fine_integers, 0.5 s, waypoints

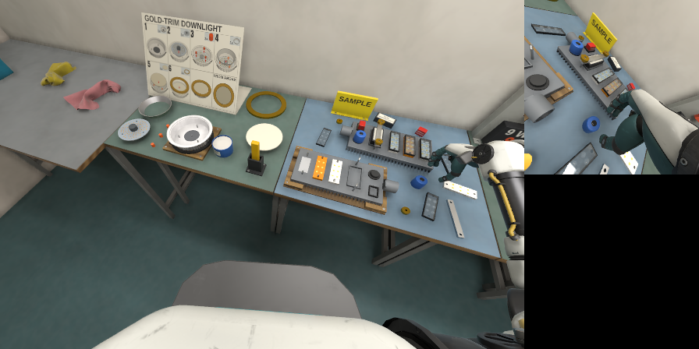R 491 -524 92, -1 -1 -100, 100 2 -1, 44, tips 15 17 124, 24 76 125, 7 76 125, -10 40 66, -21 39 60. Base. Camera 72 -1 646, 56 4 -83, 7 -100 -1
49096,-52379,9235,-21951,-22474,133,4378,1527,1742,12415,2403,7638,12549,676,7602,12525,-968,4010,6582,-2133,3869,5953,0,0,0

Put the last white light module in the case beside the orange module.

48331,-64395,4894,-26280,-17251,50,4403,1553,1785,12419,2401,7650,12549,673,7606,12522,-973,4010,6580,-2113,3859,5950,-5,6,0
